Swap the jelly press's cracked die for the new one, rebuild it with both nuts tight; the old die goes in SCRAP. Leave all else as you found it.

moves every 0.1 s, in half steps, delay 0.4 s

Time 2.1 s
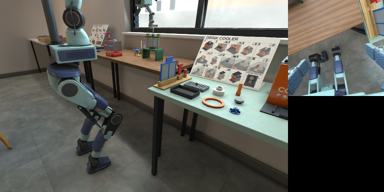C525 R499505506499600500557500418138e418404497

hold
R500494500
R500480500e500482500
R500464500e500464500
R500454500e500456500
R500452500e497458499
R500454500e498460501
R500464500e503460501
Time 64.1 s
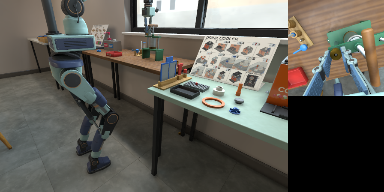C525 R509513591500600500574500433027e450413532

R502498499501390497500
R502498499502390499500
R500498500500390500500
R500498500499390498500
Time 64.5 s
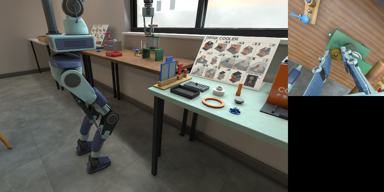C525 R509513591500600499600500510027e454414528

R500498500499388498500
R502498499500388500500
R502498499500390500500
R502498499500390500500
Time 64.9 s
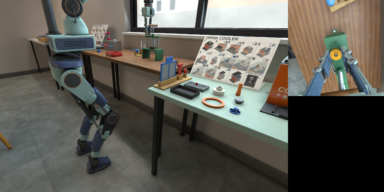C525 R509513591500600500560501580027e459417524

R501498497500394500500
R501498497500406500500
R501498497500430500500
R501498497500466500500
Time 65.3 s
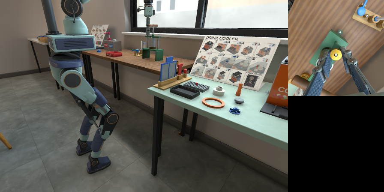C525 R509513591500600499481501598027e463419520

hold
hold
R501498497500502500511
hold
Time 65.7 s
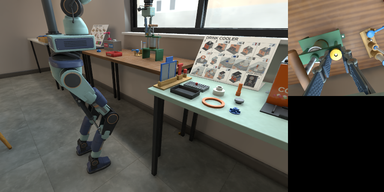C525 R509513591500600500428500570027e466421517

hold
hold
R498502501500504500500
R498500501500532500500
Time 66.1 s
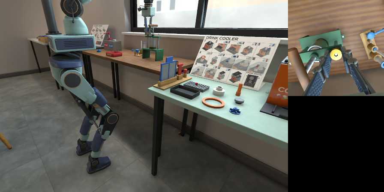C525 R509513591500600500427500569031e466422517

R498500501500564500500
R500500500500590500500
R500500500500604500500
R501500502500608500500e486490514
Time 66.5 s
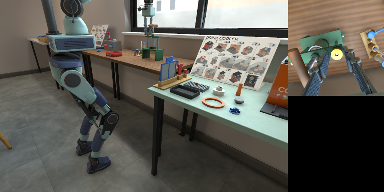C525 R509513591500600500430500572038e466421517

R499500503500612500500
R500500500501612502500
R498498501502612499500
R500500500500610500500
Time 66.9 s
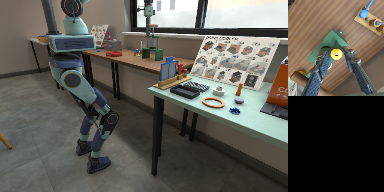C525 R509513591500600500492500600038e463419520

R500500500500610500500
R500502500501612502500
R498500501501612502500
R500498500500612500500
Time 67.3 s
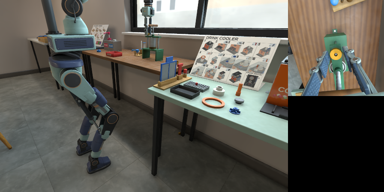C525 R509513591500600500568500573038e459416523

R501500502500610500500
R500500500500610500500
R500500500500610500500
R500500500500610500500
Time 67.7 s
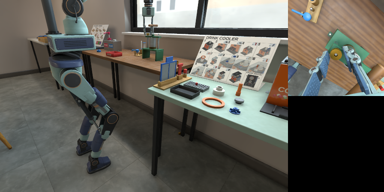C525 R509513591500600500600500498038e455415527

R500500500501612502500
R500500500501612502500
R500500500500610500500
R498500501500610500500
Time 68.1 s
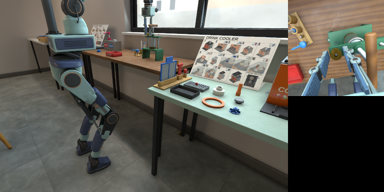C525 R509513591500600500566500425038e451413532

R498500501500610500500
R500500500500612500500
R500500500501610502500
R500500500501612502500
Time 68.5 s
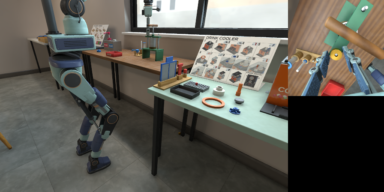C525 R509513591500600500489500401038e447413536

R500500500500610500500
R501502502500610500500
R500502500500610500500
R500500500500610500500
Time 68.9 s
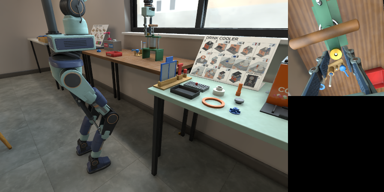C525 R509513591500600500418500442038e443413540

R498500501500610500500
R498500501501600502500
R500500500501584502500
R500500500500552500500
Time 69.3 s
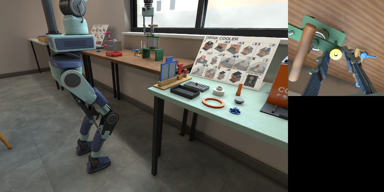C525 R509513591500600500402500521038e440414545

R500502500500520500500
hold
R502500499500498500462
hold
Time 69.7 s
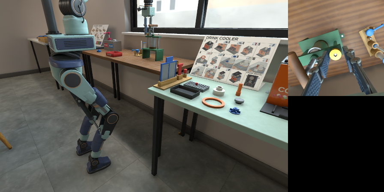C525 R509513591500600500438500578038e437416549

hold
R499500503500500500500
hold
hold
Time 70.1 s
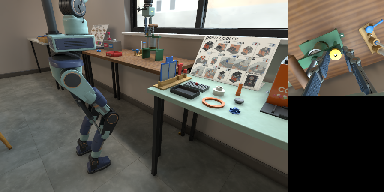C525 R509513591500600500441500581033e436416549

R499500503500496500500
R499500503500470500500
R499500503500436500500
R499498503500408500500e517492477
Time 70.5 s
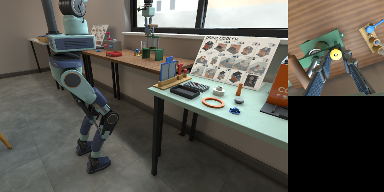C525 R509513591500600500441500581028e436416549

R499498503499394498500
R499498503499390498500
R499498503499388498500
R498498501502390499500
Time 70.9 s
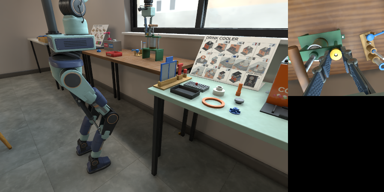C525 R509513591500600500419500558027e437416548

R500498500502388499500
R501498502500388500500
R501498502500388500500
R501498502502390499500
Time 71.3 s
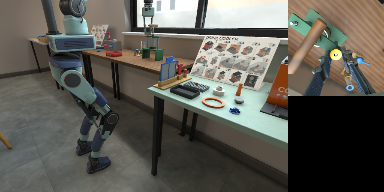C525 R509513591500600499402500479027e441414543

R501498502502388499500
R501498502502388499500
R501498502502390499500
R501498502502388499500
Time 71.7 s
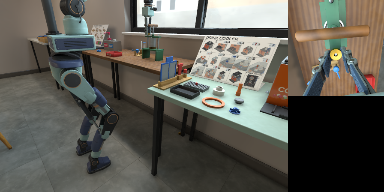C525 R509513591500600499450499414027e445414539

R501498502502390499500
R501498502502390499500
R501498502502388499500
R501498502502388499500
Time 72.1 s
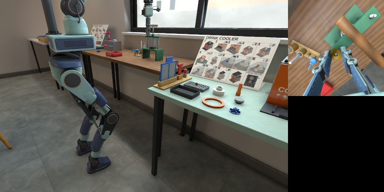C525 R509513591500600499530499405027e448413535

R501498502502388499500
R501498502502390499500
R501498502500388500500e523508475
R501498502500388500500
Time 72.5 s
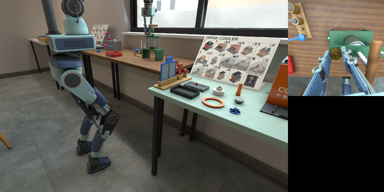C525 R509513591500600499591500458027e452414531

R501498502502390499500
R501498502502388499500
R501498502500388500500
R500498500502390499500
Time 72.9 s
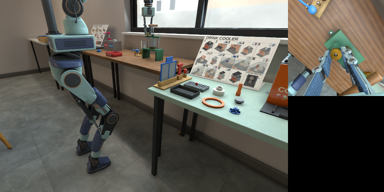C525 R509513591500600499592501539027e456415527

R500498500502390499500
R500498500500388500500
R500498500500390500500
R500498500500402500500
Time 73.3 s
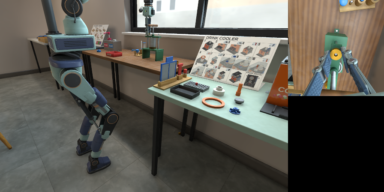C525 R509513591500600499533501595027e460417523

R500498500500416500500
R500498500500448500500
R499498498500480500500
hold
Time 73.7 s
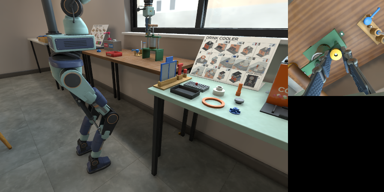C525 R509513591500600500453500588027e464420519

hold
R500498500500502500510
hold
R499498498500500500500
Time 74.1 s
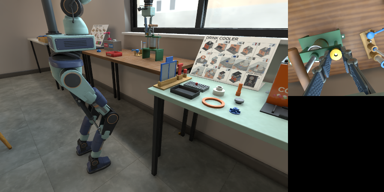C525 R509513591500600500427500569027e466422517

hold
R500502500500504500500
R500502500500532500500
R500500500500564500500
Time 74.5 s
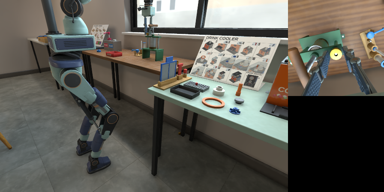C525 R509513591500600500428500569038e466421517

R500498500500588500500
R501500502500604500500
R499500503500608500500e485490512
R498500501500610500500
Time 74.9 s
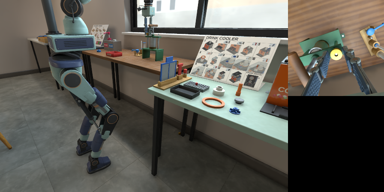C525 R509513591500600500440500580038e466421517

R500500500500612500500
R501500502500612500500
R500500500500612500500
R500498500502610499500
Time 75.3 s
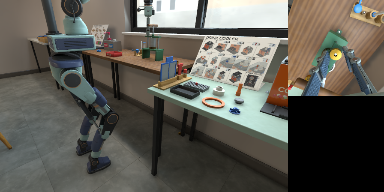C525 R509513591500600500513500599038e462418520

R500498500502612499500
R500500500501612502500
R498502501501610502500
R500500500500612500500
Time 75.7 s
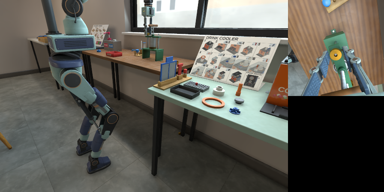C525 R509513591500600500582500557038e458416524

R500500500500610500500
R500500500501612502500
R500500500501610502500
R500500500500612500500
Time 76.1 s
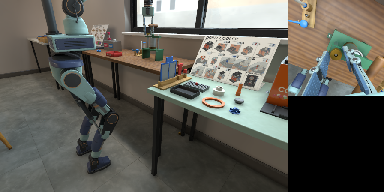C525 R509513591500600500598500478038e454414528

R498500501500612500500
R500500500500610500500
R500500500501610502500
R500500500501610502500
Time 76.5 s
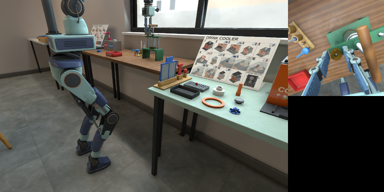C525 R509513591500600500549500413038e450413532

R500500500500612500500
R500500500500612500500
R498500501500610500500
R500500500500610500500
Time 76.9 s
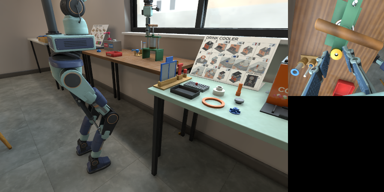C525 R509513591500600500468500405038e446413537

R500500500501610502500
R500502500501610502500
R500502500500610500500
R498500501500610500500
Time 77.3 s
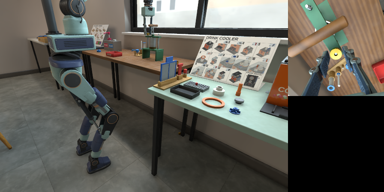C525 R509513591500600500408500460038e442413541

R500500500500600500500
R500500500501586502500
R500500500501550502500
R500500500498518501500
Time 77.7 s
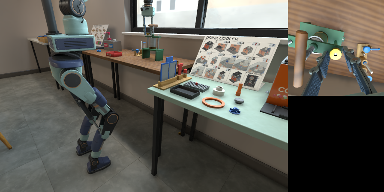C525 R509513591500600500409500540038e439415546

hold
R501502502500500500462
R500500500
hold
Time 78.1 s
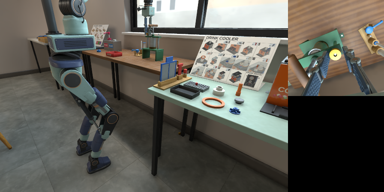C525 R509513591500600500441500580038e436416549

hold
hold
hold
hold
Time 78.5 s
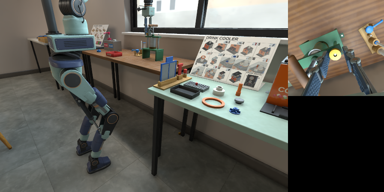C525 R509513591500600500441500581038e436416549

hold
R499500503500496500500
R499500503500468500500
R499500503500436500500
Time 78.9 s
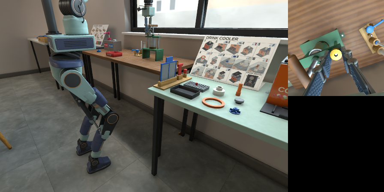C525 R509513591500600500441500581027e436416549

R499500503500410500500
R499500503500394500500
R499500503502390499500
R499498503502388499500e519490472
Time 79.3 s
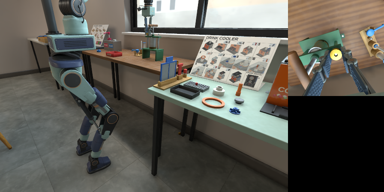C525 R509513591500600500429500570027e437416549

R499498503499390498500
R499498503502388499500
R499498503502388499500
R499498503502390499500
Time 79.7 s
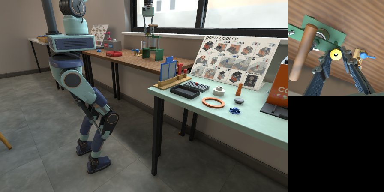C525 R509513591500600500400500500027e440415545

R499498503502388499500
R501498502502388499500
R501498502502388499500
R501498502502386499500
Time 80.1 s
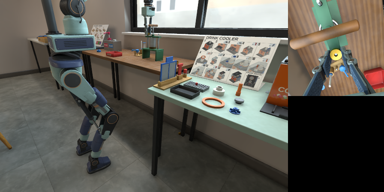C525 R509513591500600499432499426027e444413540

R501498502502388499500
R501498502502388499500
R501498502500390500500
R501498502500390500500
